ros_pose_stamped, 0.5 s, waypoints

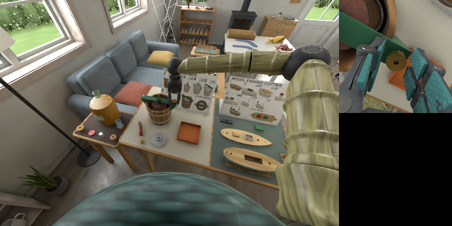R 734 -18 975, 0 0 -100, -2 -100 0, 38. Base. Head 1 49. Camera 128 1 1539, 66 1 -75, 2 -100 0
pose: {position: {x: 0.7335, y: -0.0180, z: 0.9750}, orientation: {x: 1.000, y: -0.012, z: 0.002, w: 0.001}}
gripper: {position: 0.0383}
base: {forward: 0.0000, left: 0.0000, turn_left: 0.000}
head: {pan: 0.019, tilt: 0.854}

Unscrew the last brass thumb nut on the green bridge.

pose: {position: {x: 0.7341, y: -0.0185, z: 0.9756}, orientation: {x: 0.859, y: -0.511, z: 0.000, w: -0.003}}
base: {forward: 0.0003, left: 0.0000, turn_left: 0.000}
